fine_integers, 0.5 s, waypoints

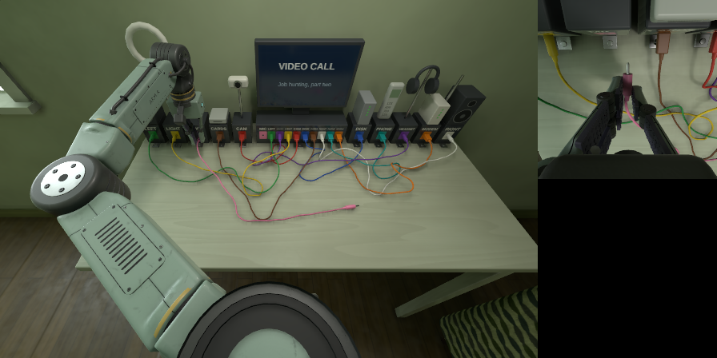R 814 230 91, 5 -1 -100, -2 -100 1, 11. Base. Head 0 50. Camera 233 0 568, 65 0 -76, 0 -100 0
81418,22952,9150,31272,-347,837,1077,0,0,0,16,8675

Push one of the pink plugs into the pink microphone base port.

83705,25706,5137,31358,-61,966,868,35,1,1,13,8642
